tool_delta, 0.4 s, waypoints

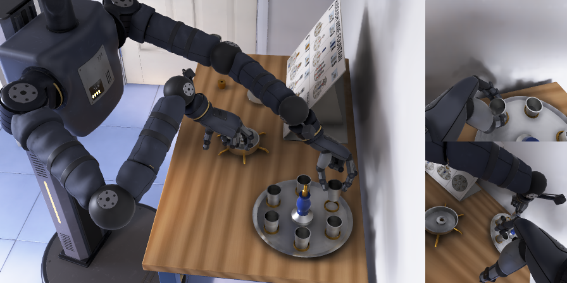R 1 933 998, 1 100 2, 100 -1 2, 90, tips 15 -6 125, 23 99 126, 6 99 126, -10 40 66, -22 39 59. L 272 996 904, 0 90 -43, -100 -1 -2, 30, tips 15 -23 124, 24 -67 125, 7 -69 125, -10 -42 56, -22 -41 51. Base. Camera 1086, -3 68 74, 100 4 0

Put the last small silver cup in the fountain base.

R500500500500500500499t500500500i500500500m500500500r500500500l501500500 L490500519500501500486t501486497i499507498m500507498r500500500l501500500 B500500500
